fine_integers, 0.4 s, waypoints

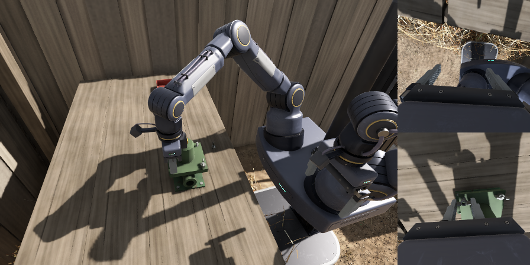R 549 -26 100, 0 0 -100, -9 -100 0, 33. L 220 220 173, 0 0 -100, 0 -100 0, 110. Base. Camera 607 440 641, -22 -72 -66, -96 29 0
54853,-2583,9951,31352,-1480,66,3274,21989,22049,17281,-31409,1,34,11000,0,0,0

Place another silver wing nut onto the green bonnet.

54853,-2591,9319,31357,-1474,55,1771,21990,22019,17288,-31403,2,17,11000,38,8,0
